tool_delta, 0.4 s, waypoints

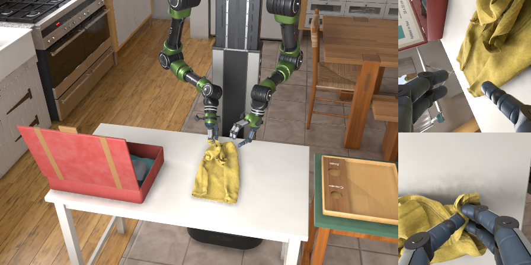R 51 1182 1688, 11 99 -3, 27 0 96, 0, tips 0 -7 146, 12 3 147, -12 4 147. L 155 1097 1562, -66 50 -56, 53 84 13, 43, tips 0 31 146, 12 -29 147, -12 -30 146. Base. Camera 1232, -1 56 83, 100 1 0

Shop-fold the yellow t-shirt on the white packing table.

R500500500t500532478i500475485m500474485 L538504496498534555500t500500500i500500500m500500500 B500500500
